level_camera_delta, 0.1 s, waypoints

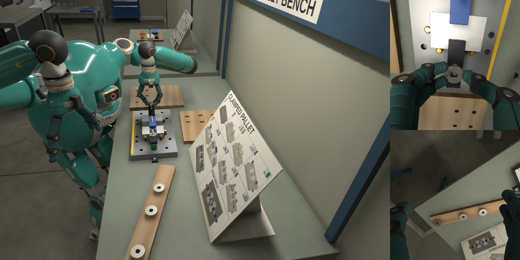R -297 403 534, 0 100 0, 36 0 93, 126, tips 0 -75 146, 12 74 147, -12 74 147. L -183 554 1031, 0 100 0, -98 0 -20, 19, tips 0 19 145, 12 -17 147, -12 -17 147. Base. Camera 663, 2 56 83, 100 -3 0

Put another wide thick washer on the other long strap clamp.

R500500501500500500500i500500500m500500500 L503500481500502500485t500493498i500505499m500506498 B496502527
